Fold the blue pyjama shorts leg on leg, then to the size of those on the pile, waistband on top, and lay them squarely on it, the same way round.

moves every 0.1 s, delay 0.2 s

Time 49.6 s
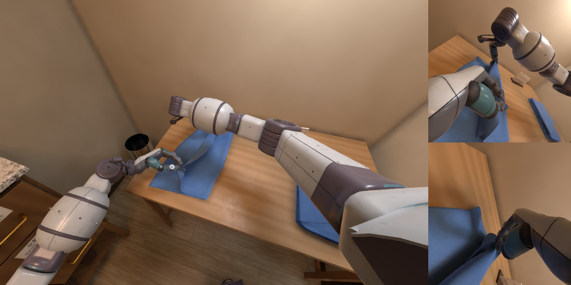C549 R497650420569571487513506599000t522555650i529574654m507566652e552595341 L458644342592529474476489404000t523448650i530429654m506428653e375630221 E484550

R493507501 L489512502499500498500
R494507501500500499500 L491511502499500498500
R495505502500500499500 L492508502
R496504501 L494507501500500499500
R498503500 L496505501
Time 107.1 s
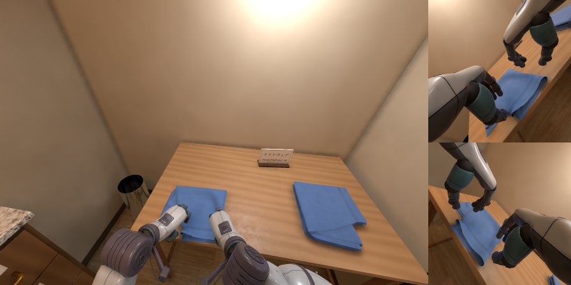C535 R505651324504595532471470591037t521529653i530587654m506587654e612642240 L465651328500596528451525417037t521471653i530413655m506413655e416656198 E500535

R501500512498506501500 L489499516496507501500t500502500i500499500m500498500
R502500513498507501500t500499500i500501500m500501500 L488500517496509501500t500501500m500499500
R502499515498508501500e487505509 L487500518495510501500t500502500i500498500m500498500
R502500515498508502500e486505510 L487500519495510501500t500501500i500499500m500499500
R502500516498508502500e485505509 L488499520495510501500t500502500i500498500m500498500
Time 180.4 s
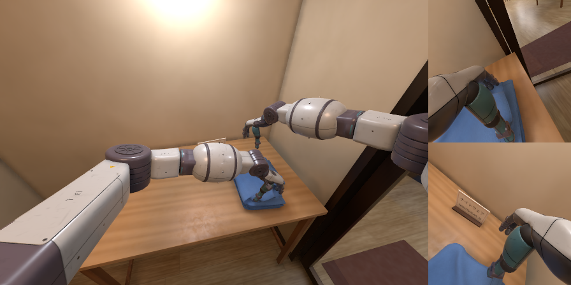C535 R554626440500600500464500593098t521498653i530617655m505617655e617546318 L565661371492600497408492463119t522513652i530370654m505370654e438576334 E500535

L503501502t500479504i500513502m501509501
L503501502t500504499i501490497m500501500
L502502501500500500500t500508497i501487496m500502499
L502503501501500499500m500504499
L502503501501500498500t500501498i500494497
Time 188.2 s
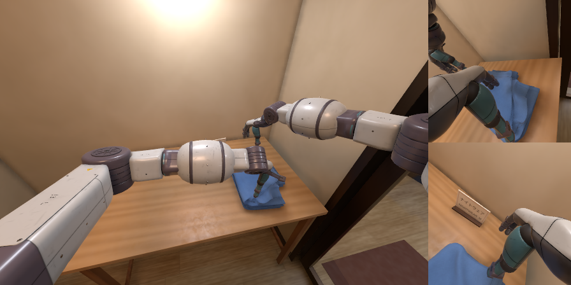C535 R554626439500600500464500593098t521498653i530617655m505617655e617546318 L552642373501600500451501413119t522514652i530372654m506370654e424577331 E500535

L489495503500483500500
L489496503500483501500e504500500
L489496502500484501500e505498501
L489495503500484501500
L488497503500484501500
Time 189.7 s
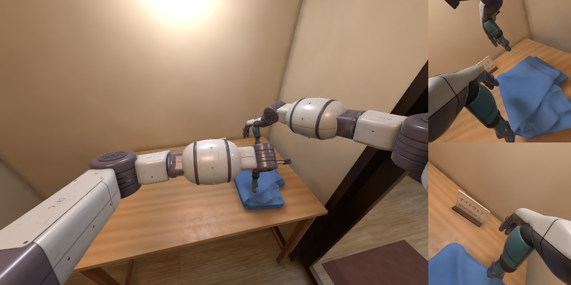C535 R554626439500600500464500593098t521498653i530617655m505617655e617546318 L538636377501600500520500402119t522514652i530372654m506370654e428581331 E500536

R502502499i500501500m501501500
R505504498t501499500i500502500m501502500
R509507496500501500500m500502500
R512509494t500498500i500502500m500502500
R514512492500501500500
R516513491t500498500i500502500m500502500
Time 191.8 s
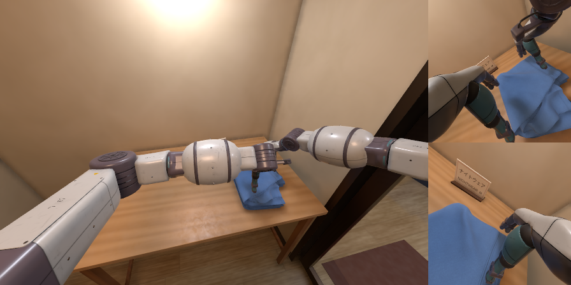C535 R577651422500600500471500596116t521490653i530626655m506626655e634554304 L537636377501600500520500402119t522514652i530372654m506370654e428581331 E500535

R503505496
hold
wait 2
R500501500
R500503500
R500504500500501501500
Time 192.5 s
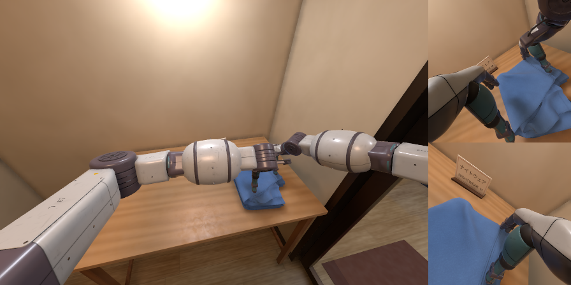C535 R579655419500600500472500596116t521490653i530626655m506627655e636555302 L538636377501600500520500402119t522514652i530372654m506370654e429581331 E500535

R500505500
R500505500
R500506499
R500506499
R500506500
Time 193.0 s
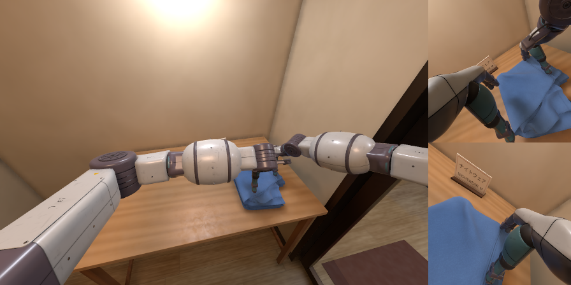C535 R579657419499600500473500596116t521490653i530626655m506627655e635557302 L538636377500600500520500402119t522514652i530372654m506370654e429581331 E500535

R500506500
R501506499
R501506499
R500506500
R500506500
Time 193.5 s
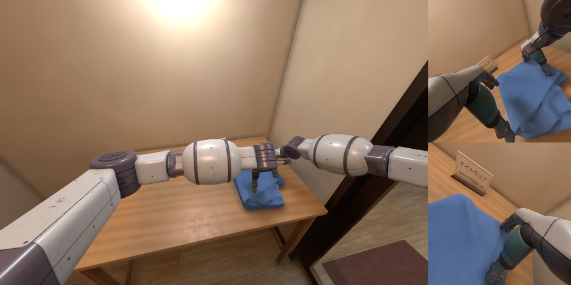C535 R579660419499600500473500596116t521490653i530626655m506627655e635558302 L538636377501600500520500402119t522514652i530372654m506370654e429581331 E500535

R500506500t501499500
R500500500
Ri500502499
hold
hold
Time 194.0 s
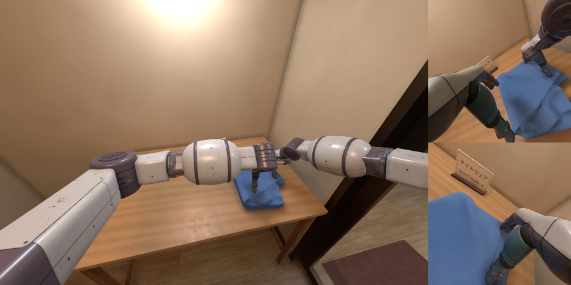C535 R579661419500600500473499596117t521489653i530626655m506627655e635559302 L538636377501600500520500402119t522514652i530372654m506370654e429581331 E500535

Rm500500499
Ri501505498
hold
R501501500i501506497
R501501500500501500500i500506497
R502501500i500506497m500500501
R503501500500501500500i500507496
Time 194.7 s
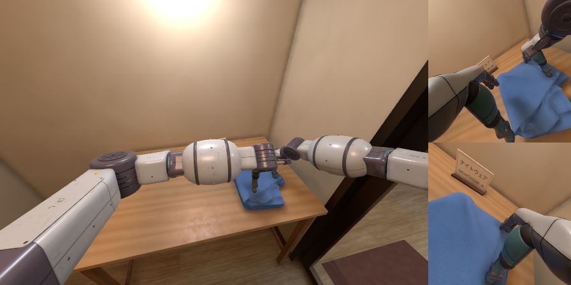C535 R579661419500600500473500596116t522489653i530624655m506627654e635559302 L538636377501600500520500402119t522514652i530372654m506370654e429581331 E500536

R504501500i500508496
R505501500500501500500t499500500i500507496
R505501500500502500500i500504498
R504501500i500501500
R504501501500501500500i500498502
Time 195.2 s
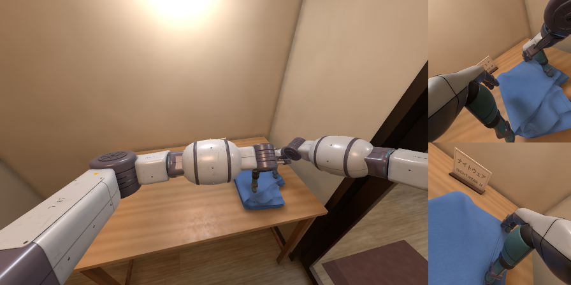C535 R581661419499600500475500597119t522489653i530633651m506627655e635559301 L538636377501600500520500402119t522514652i530372654m506370654e429581331 E500535

R504501501500501500500i500497502
R504501500500502500500t498500500i500496502
R504501500i500496502
R504501500500501500500i500496502
R504501501500501500500i500496502
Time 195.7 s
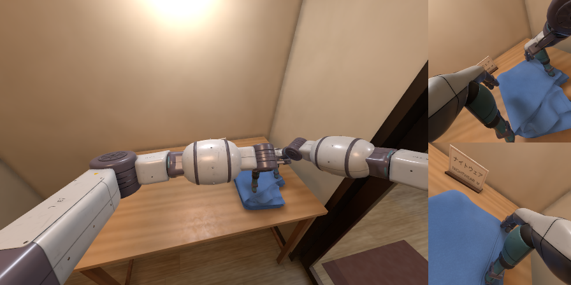C535 R583661419499600500478500597119t522489653i530631653m506627655e636559301 L538636377501600500520500402119t522514652i530372654m506370654e429581331 E500536

R504501501500501500500t498500500i499496501
R503502500500501500500
R502501500
R502501500
hold
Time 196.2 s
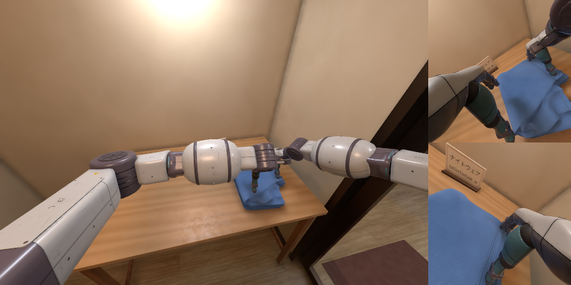C535 R584661419499600500479500598117t521489653i530626655m506627655e636560301 L538636377501600500520500402119t522514652i530372654m506370654e429581331 E500536

hold
R500499500 L499499500
R500496500t499499500i500501500m500501500 L497498500500501500500
R501491500 L493496499
R500487500i500501500 L490494498500502500500
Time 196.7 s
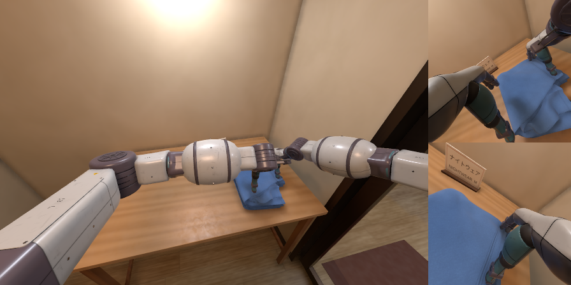C535 R585661419499600500479500598117t521489653i530626655m506627655e636560300 L537636377500600500519500402119t522514652i530372654m506370654e428581331 E500535

R499482500t501498499i500502499m500502499 L487492498500503500500
R499480500t501499500i500501500m500501500 L484492498500503500500
R499479501t501498500i500503499m500502500 L483491498499503500500
R497480501500499500500e502489500 L481490498499503501500e479491498
R495480502 L481489497500504500500e478490498
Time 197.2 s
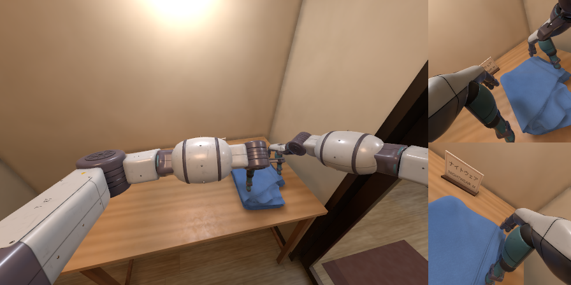C535 R585652419499600500479500598119t521487652i530627654m506629654e638557299 L531632376501600501515501401119t522514652i530372654m506370654e421579330 E500536

R493480503500498500500 L481490496500504500500e477491496
R489481504 L480491495499504500500
R487479506500498499500 L481489496499503500500
R485483505499498499500 L480491495499503500500
R484482506 L481492495500503501500
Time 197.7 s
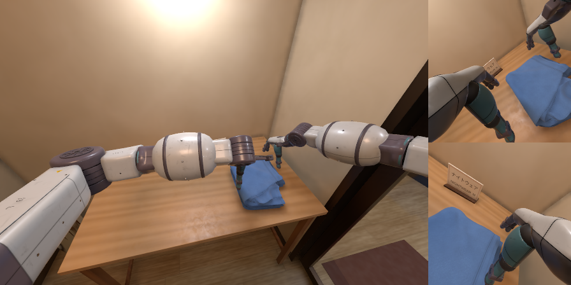C535 R581641421499600501477499597119t521486652i530630654m506630655e639551299 L520627375500600500508500400119t522514652i530372654m506370654e409575328 E500536

R484481507500498500500 L481491494500503500500
R485481507 L481491494500503500500e478491493
R487482505500498500500 L480491494500503500500
R487480505 L480490494499503500500
R488480505500499500500e495489506 L480492493499503500500
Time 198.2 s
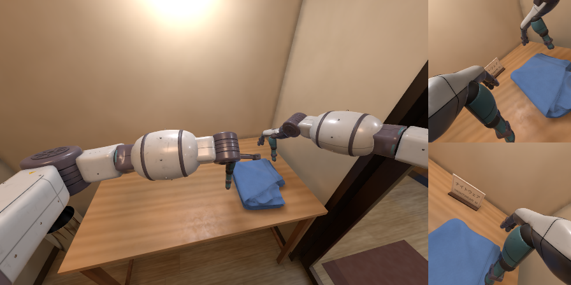C535 R573632424500600500474500596119t521486652i530630654m506630655e635548303 L510622371500600501502501400119t522514652i530372654m506370654e398572325 E500535

R489480505500498500500e495488506 L480492493500503500500
R490480504 L480492493500503500500
R489479504500499500500 L480491494499503500500
R489479505500499500500 L480492493499503501500e479490489
R490480505 L480492493500503500500e479490488
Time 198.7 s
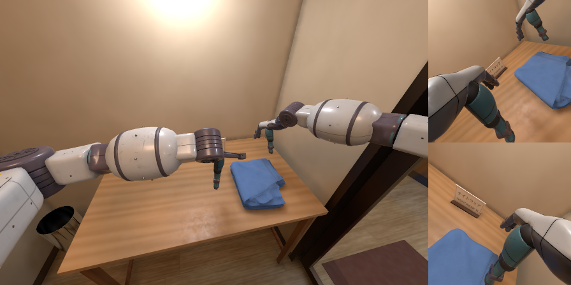C535 R567621426500600500471500596119t521486652i530630654m506630655e633543306 L499617367500600500497500400119t522514652i530372654m506370654e385569319 E500536

R490480504500499500500 L481492493500503500500e479492487
R491481503 L481494493499503500500
R492481504500499500500 L483494494500502500500
R492484503 L484495494500502500500
R494488502499499500500 L487496495
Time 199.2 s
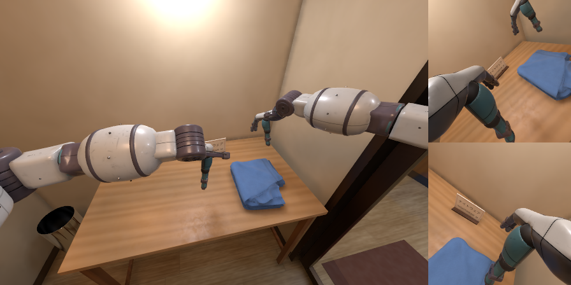C535 R561610429500600500469500595119t521486652i530630654m506630655e630539308 L489613364500600500491500400119t522514652i530372654m506370654e374565313 E500536

R495490503500499500500 L490496496499501500500
R497493502 L494497497499501500500
R499496501 L496498499500501500500
R500497501
L499500500
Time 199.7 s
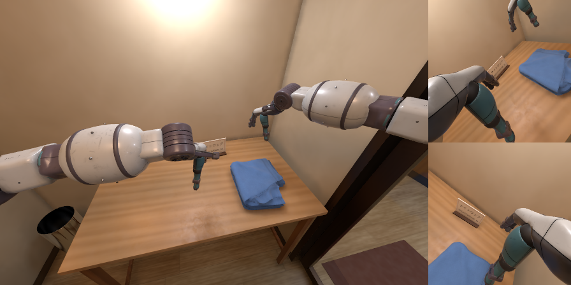C535 R558604430500600500468500595119t521486652i530630654m506630655e628537310 L483611362500600500488500401119t522514652i530372654m506370654e368563308 E500535

R500500500
hold
hold
hold
hold
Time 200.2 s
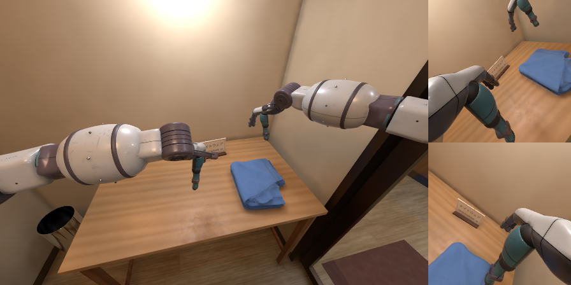C535 R558604430500600500468500595119t521486652i530630654m506630655e628537310 L483611362500600500488500401119t522514652i530372654m506370654e367563307 E500535

hold
hold
hold
hold
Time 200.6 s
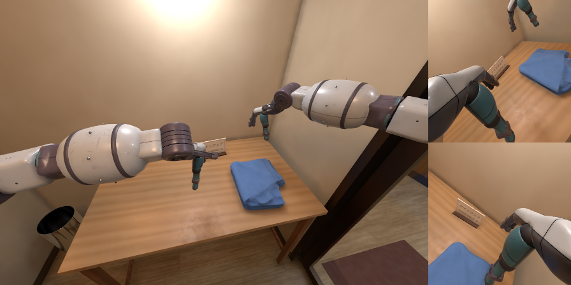C535 R558604430500600500468500595119t521486652i530630654m506630655e628537310 L483611362500600500488500401119t522514652i530372654m506370654e367563307 E500535

hold
hold
hold
hold
hold
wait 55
done
